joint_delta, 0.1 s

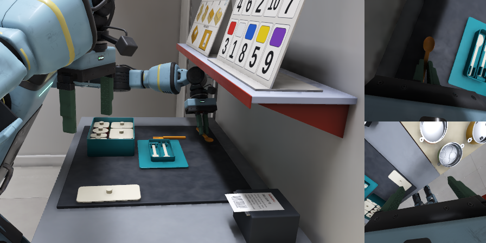R joints 157 73 -86 126 127 -115 89, 311 -332 1140, -1 0 -100, -45 -90 1, 110. L joints 103 36 -66 61 97 -82 -60, 659 236 910, 8 -49 -87, -99 -15 -1, 10. Torso joints 391. Base. Camera 375 -954 1330, 16 94 -30, 99 -15 5

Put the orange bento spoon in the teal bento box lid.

L484555498661514512582490 B500500500
